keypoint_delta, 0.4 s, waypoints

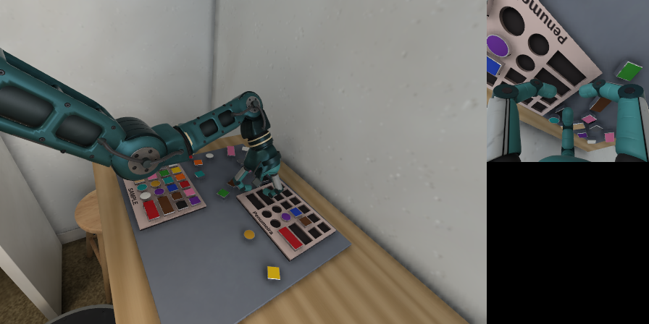R 97 439 496, 6 99 12, -75 -4 66, 39, tips 0 -28 137, 24 14 137, -24 14 136. Base. Camera 476, 7 58 81, 99 -12 0

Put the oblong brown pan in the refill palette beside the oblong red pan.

R436507549502501498533491532t500500500i500501500m500501500 B500500500
